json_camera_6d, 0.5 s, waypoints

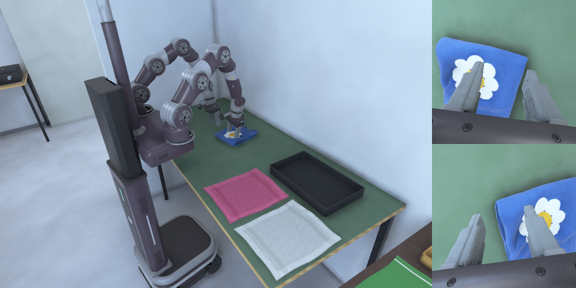R 96 -65 1526, -8 74 67, -61 -57 55, 50. L -2 -126 1636, 23 91 34, -58 -15 80, 50. Base. Camera 1629, -7 -85 -52
{"right": {"position": [0.096, -0.065, 1.526], "rotation": [-0.789, 0.363, -0.496, -0.609, -0.568, 0.554], "gripper": 0.050}, "left": {"position": [-0.002, -0.126, 1.636], "rotation": [-0.784, 0.382, -0.490, -0.577, -0.154, 0.802], "gripper": 0.050}, "base": [0.000, 0.000, 0.000]}

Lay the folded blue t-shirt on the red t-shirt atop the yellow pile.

{"right": {"position": [0.096, -0.065, 1.526], "rotation": [-0.789, 0.363, -0.496, -0.609, -0.568, 0.554], "gripper": 0.050}, "left": {"position": [-0.002, -0.126, 1.636], "rotation": [-0.784, 0.381, -0.490, -0.577, -0.155, 0.802], "gripper": 0.050}, "base": [0.092, 0.004, 0.024]}
